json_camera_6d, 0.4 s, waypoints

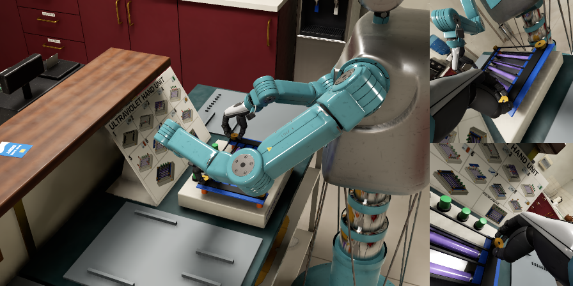R 67 -27 1744, 2 83 56, -80 -33 51, 20, tips 12 31 124, 25 65 125, 6 67 125. L -31 103 1554, 2 83 56, -69 42 -59, 16, tips 22 -33 123, 24 -63 125, 5 -65 124. Base. Camera 1070, -2 -83 -56
{"right": {"position": [0.067, -0.027, 1.744], "rotation": [-0.605, 0.454, -0.654, -0.796, -0.327, 0.509], "gripper": 0.020, "thumb": [0.012, 0.031, 0.124], "index": [0.025, 0.065, 0.125], "middle": [0.006, 0.067, 0.125]}, "left": {"position": [-0.031, 0.103, 1.554], "rotation": [0.723, 0.371, -0.583, -0.691, 0.416, -0.592], "gripper": 0.016, "thumb": [0.022, -0.033, 0.123], "index": [0.024, -0.063, 0.125], "middle": [0.005, -0.065, 0.124]}, "base": [0.000, 0.000, 0.000]}

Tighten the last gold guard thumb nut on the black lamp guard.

{"right": {"position": [0.067, -0.028, 1.746], "rotation": [0.056, 0.560, -0.826, -0.998, 0.046, -0.036], "gripper": 0.023, "thumb": [0.016, 0.028, 0.125], "index": [0.024, 0.065, 0.125], "middle": [0.006, 0.066, 0.125]}, "left": {"position": [-0.032, 0.103, 1.555], "rotation": [0.719, 0.375, -0.585, -0.695, 0.413, -0.589], "gripper": 0.000, "thumb": [0.010, -0.047, 0.118], "index": [0.022, -0.056, 0.123], "middle": [0.006, -0.058, 0.122]}, "base": [0.000, 0.000, 0.000]}
